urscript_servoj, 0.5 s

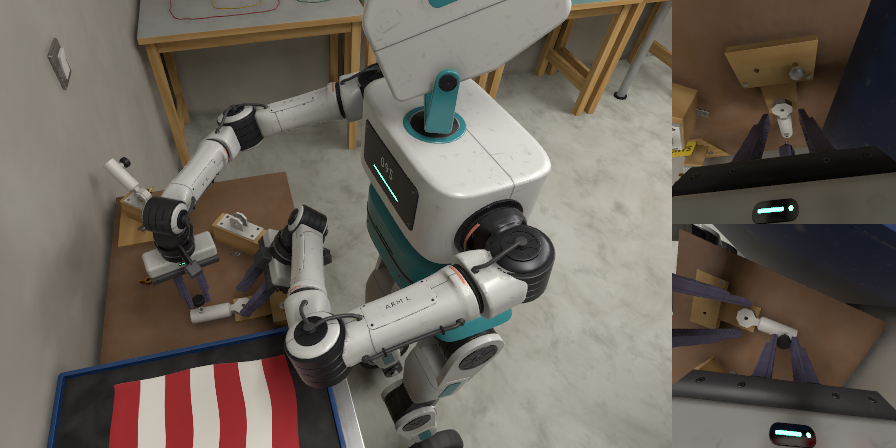R joints 74 19 -75 78 -107 96 -41, 522 -89 80, 0 0 -100, 99 11 0, 24. L joints 78 2 -105 107 -141 87 -74, 427 -73 49, 57 -8 -82, 11 99 -2, 54. Torso joints 386. Base. Camera 446 542 944, -24 -63 -74, -94 35 0
servoj([1.2895, 0.3330, -1.3023, 1.3567, -1.8664, 1.6816, -0.7091]) # right
rq_move(206) # right
servoj([1.3571, 0.0366, -1.8254, 1.8704, -2.4630, 1.5265, -1.2909]) # left
rq_move(148) # left
set_torso([0.386])
set_base([0.000, 0.000, 0.0000])

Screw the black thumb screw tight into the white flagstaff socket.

servoj([1.2892, 0.3268, -1.3043, 1.3507, -1.8702, 1.6784, -0.7061]) # right
rq_move(255) # right
servoj([1.3325, 0.0201, -1.8649, 1.8022, -2.5012, 1.4716, -1.3102]) # left
set_base([0.000, 0.000, -0.0003])
